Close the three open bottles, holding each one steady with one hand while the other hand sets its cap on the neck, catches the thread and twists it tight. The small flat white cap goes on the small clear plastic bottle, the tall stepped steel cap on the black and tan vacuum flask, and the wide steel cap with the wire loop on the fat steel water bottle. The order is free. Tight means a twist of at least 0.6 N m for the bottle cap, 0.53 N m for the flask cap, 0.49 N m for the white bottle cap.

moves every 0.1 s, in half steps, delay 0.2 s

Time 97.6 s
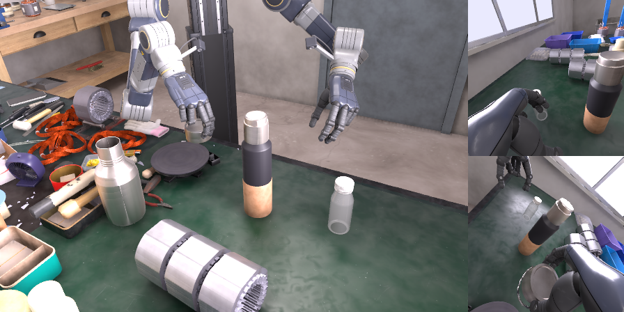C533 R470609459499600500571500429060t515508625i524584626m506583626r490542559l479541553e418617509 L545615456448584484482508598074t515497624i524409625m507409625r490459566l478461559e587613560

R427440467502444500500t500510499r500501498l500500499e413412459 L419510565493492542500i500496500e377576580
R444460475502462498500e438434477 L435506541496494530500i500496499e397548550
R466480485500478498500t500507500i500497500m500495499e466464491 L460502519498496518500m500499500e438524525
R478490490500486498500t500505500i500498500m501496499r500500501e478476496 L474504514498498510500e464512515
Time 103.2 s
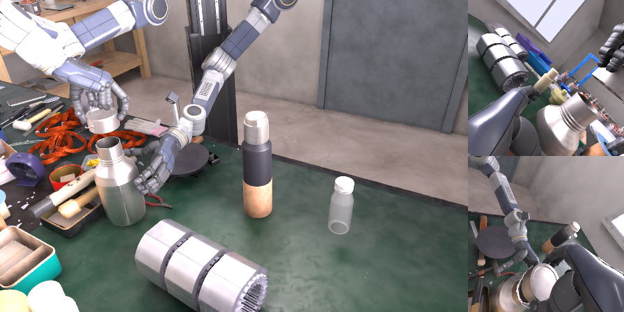C533 R425590436499600500598501522060t516508624i524584625m507583625r490542559l479540553e388567496 L428628438409519462461500592096t515527615i521380615m504379616r488378612l472382591e486608554

L482498496t500492505i500509507m500505504r500511507l500505505e474458482
Lt500497503m500504504r500505504e490482492
Lt500498501m500506503r500505503l500505504
Lt500500499m500506503r500503502l500505504
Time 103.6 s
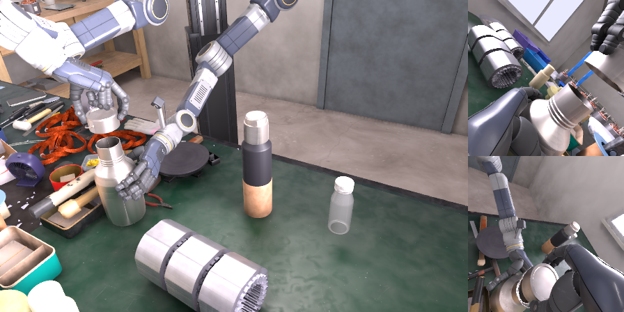C533 R425590436499600500598501522060t516508624i524584625m507583625r490542559l479540553e388568496 L422628435409518462461499592096t515524616i521383618m504381618r488383615l472385594e482601550

Lt500499500
Lt500498502
Lt500497502
Lt500497502
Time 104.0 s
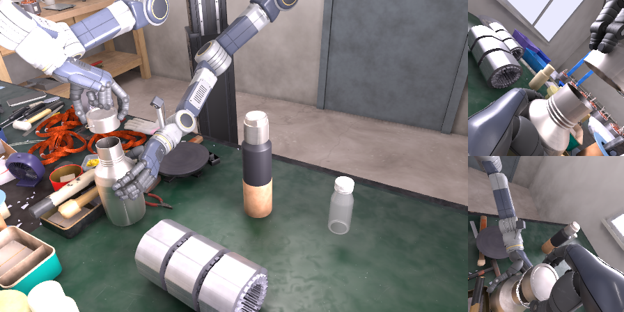C533 R425590436499600500598501522060t516508624i524584625m507583625r490542559l479540553e388568496 L422628435409519462461500592096t515520618i521390622m504388622r488388619l471391599e482601550

hold
Lt500496502i500505502m500504502r500505502l501506504
Lt500489504i500506503m500511503r500506502l501507504
L502496504498500500500t500489504i500509503m500512502r500509502l501509505
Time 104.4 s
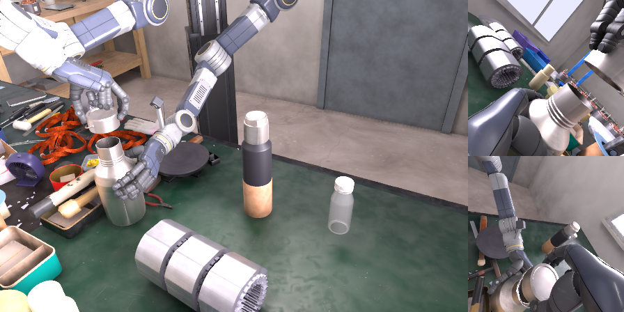C533 R425590436499600500598501521060t516508624i524584625m507583625r490542559l479540553e388568496 L422628435409519462461500592096t515517621i521391622m504390623r488390620l472392600e482601550

Lt501500500m500510501r500511501l500508504
L502498502500500500500t500504498i500499499m500512500r500513500l499500500
L502498502t500490503i500501501m500503501r500501500l500495497
Lt499473505i500509503m500503501r500501500
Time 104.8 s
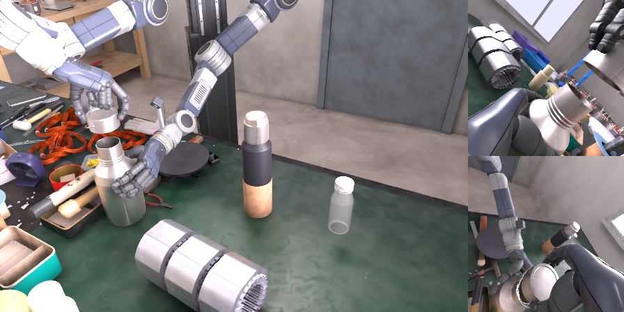C533 R425590436499600500598501522060t516508624i524584625m507583625r490542559l479540553e388568496 L422628435410519462461500592096t516515622i521397625m504401625r488400621l472401605e482600550

R502496504 Lt500460504i500517504m500505500
Lt500466503m500509500r500505501
Lt500470502i499518504m500511500r500507501
Lt499471502i499516503
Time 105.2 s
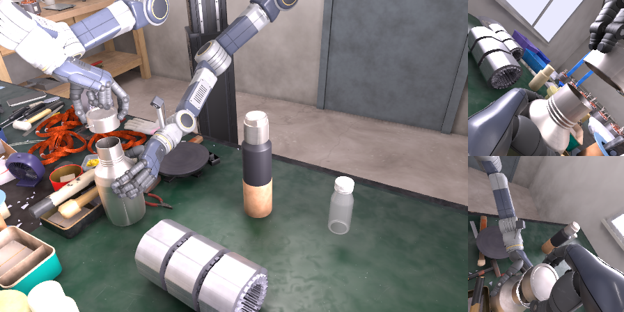C533 R425590436499600500598501521060t516508624i524584625m507583625r490542559l479540553e388567496 L422628435409519462461500592095t516508624i521396624m504399625r488398621l472395601e482601550

Li499515503
hold
R502500502t500509499i499496500m500494499r500500501
R500516502498500498500t500520498i499491500m499489498e494502504
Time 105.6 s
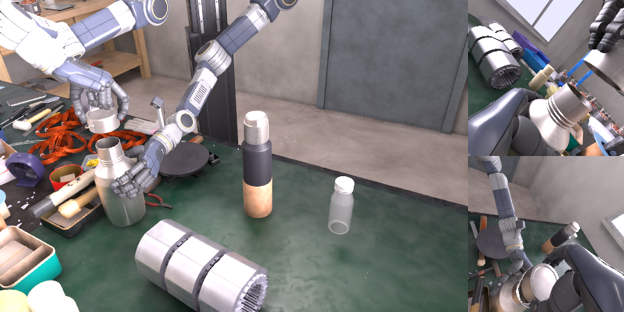C533 R425590436499600500598501521060t516508624i524584625m507583625r490542559l479540553e388567496 L422628435409519462461500592095t516508623i521398625m504400625r487398621l472395601e482601550

R496532502t501531495i499485499m499484497r500500499e486502514
R494536504496500496500t502534493i499484498m499482496l500501499
R496534502t502535493i499483498m500481496r500501497l500501498
R498520502498500498500m500482496 Lt498470502i500513503m501511500r501508502
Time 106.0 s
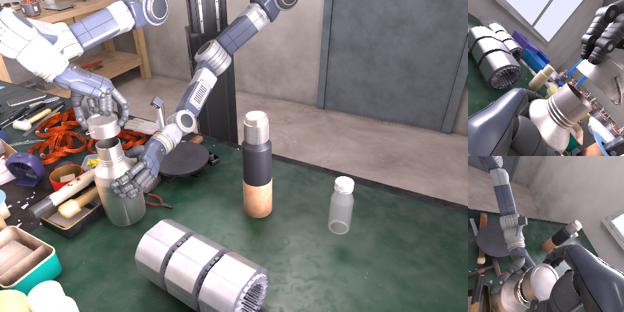C533 R424596436501600498598499522058t516510624i524582625m506583625r490542559l479540553e386569498 L422628435410519462461500592095t516508623i521398625m504400625r487398621l472395601e482600550

Rt502532494i498485498
Rt501529495i498487499m500484497l500501499
Rt501526496i499488499m500486497 Lt497470502i499514503r500507501
R502498502t501522497i499490499m500488498
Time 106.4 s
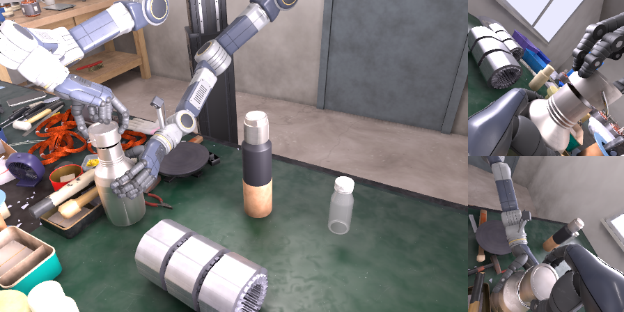C533 R424599436502600498598498522058t516510624i524582625m506582625r490543557l478541551e385571499 L422628435410519462461500592095t516508624i521397625m504399625r488398622l472395601e482600550

R504500502502500500500t500521498
R504504502504500500500t500520498i499491499m500488498
R502506502r499500499
R502506502t501524497i499490499
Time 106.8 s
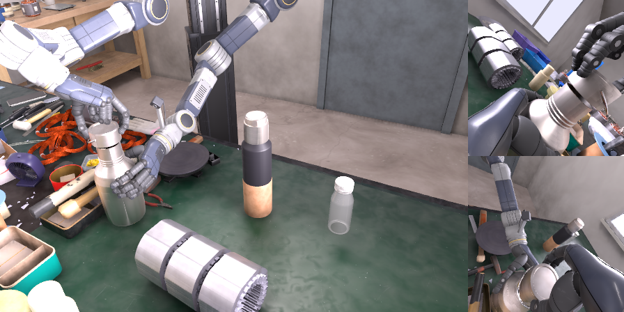C533 R424599436502600499598498522059t515509624i524582625m506582625r490543556l478542551e386571498 L422628435410519462461500592095t516508624i521397625m504399625r488398621l472395601e482600550

R502506502t501528496i499489499m500486497
R502508504t501529495i499488499
R500508504m500485497
R500508502
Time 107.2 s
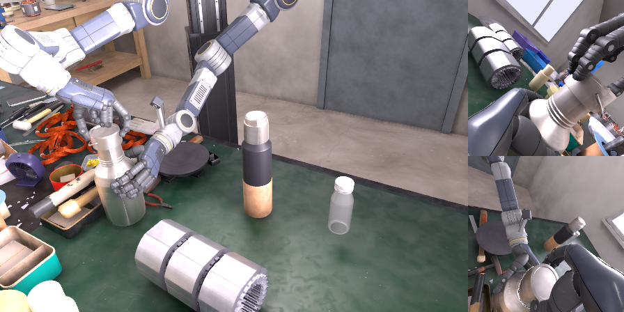C533 R424601436502600500598498522058t515509624i524582625m506582625r490543556l478542551e386572498 L422628435410519462461500592095t516508624i521397625m504399625r488398621l472395601e482600550

R502508502t501528496
R502508502
R502508502t501526496i499489499m500486497 Lt496471502r501507501
R502508502t501525497m500487497
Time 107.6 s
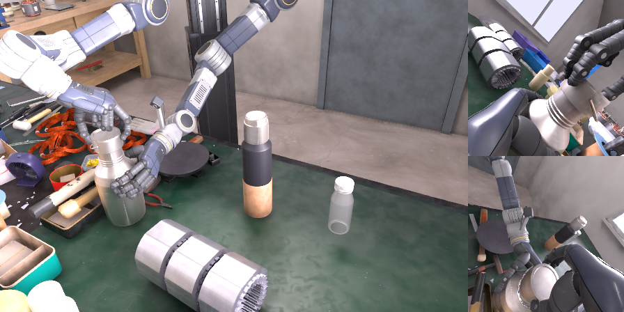C533 R424603436502600500598498522058t515509624i524582625m506582625r490543556l478542551e386573499 L422628435410519462461500592095t516508624i521397625m504399625r488398621l472395601e482600550

R502508502t501524497
R502508504t501523497i499490499
R500508504
R500508502
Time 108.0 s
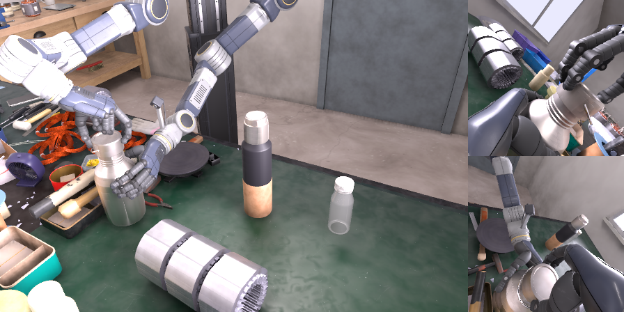C533 R424606436502600500598498522058t515509624i524582625m506582625r490543556l478542551e386575499 L422628435410519462461500592095t516508623i521397625m504399625r488398621l472395601e482600550

R502508502t501525496i499489499
R502506502
R502498502
Rt501527496m500486497
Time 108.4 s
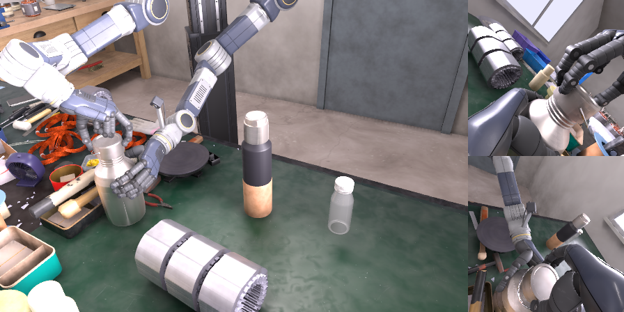C533 R424607436502600499598498522058t515509624i524582625m506582625r490543556l478542551e386575499 L422628435410519462461500592095t516508624i521397625m504399625r488398621l472395601e482600550

hold
hold
hold
hold
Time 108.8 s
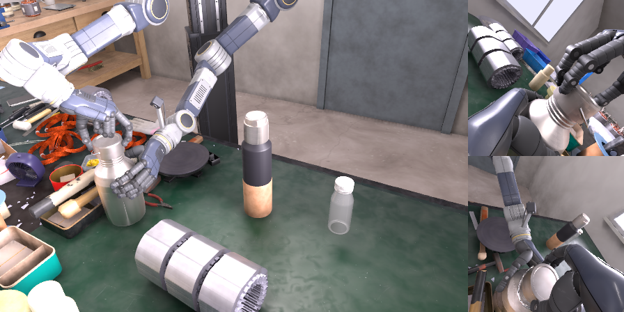C533 R424607436502600500598498522058t515509624i524582625m506582625r490543556l478542551e386575499 L422628435410519462461500592095t516508623i521397625m504399625r488398621l472395601e482600550

R500500502500528500500
R500500502500558500500
R500500502502580502500t502526496i498489499
R500500502502594502500e461534565
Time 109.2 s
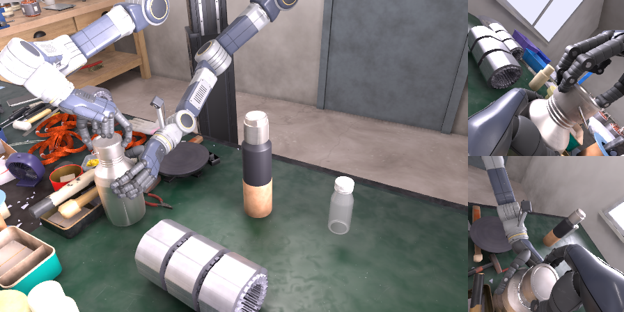C533 R424607436502600499600498507058t515509624i524582625m506582625r490543556l478542551e385577501 L422628435409519462461500592095t516508623i521397625m504399625r488398621l472395601e482600550

R500500502500600500500
R500500502500600500500
R500500502500600500500t502525497m500487497e479512542
R500500502502602500500 Lt496472502i499513503r501508502
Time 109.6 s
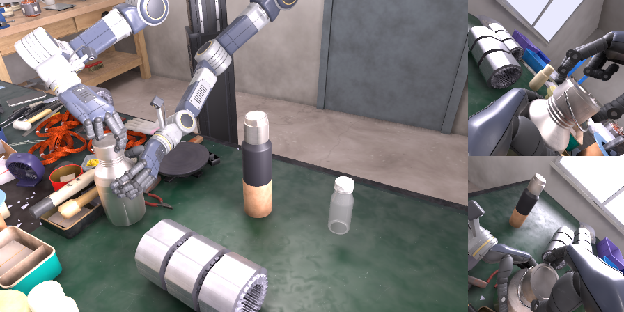C533 R424607436501600499575499434058t515509624i524582625m506582625r490543556l478542551e376586517 L422628435409519462461500592095t515508624i521397625m504399625r488398621l472395601e482600550

R500500502502602500500
R500500502502602500500
R500500502502602500500
R500500502502602500500e531486442
